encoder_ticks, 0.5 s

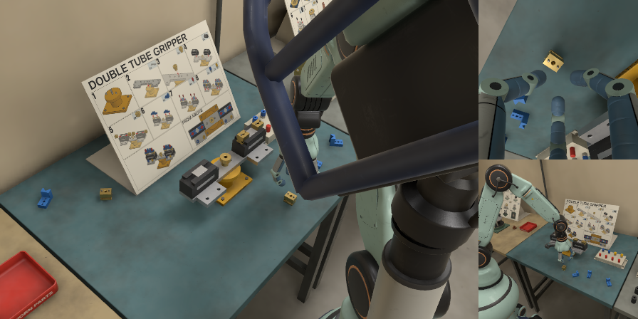R joints 41 21 120 10 34 -57, 299 -274 76, 0 0 -100, 99 14 0, 33, tips 0 -25 147, 21 12 146, -22 12 147. Torso joints 273. Base. Camera -33 484 889, 39 -61 -69, -79 -60 8
2514,2287,3408,2156,2434,1403,33,0,-25,147,21,12,146,-22,12,147,273,0,0,2048

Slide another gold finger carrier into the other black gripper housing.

2518,2302,3437,2171,2394,1455,33,0,-25,147,21,12,146,-22,12,147,273,0,0,2048
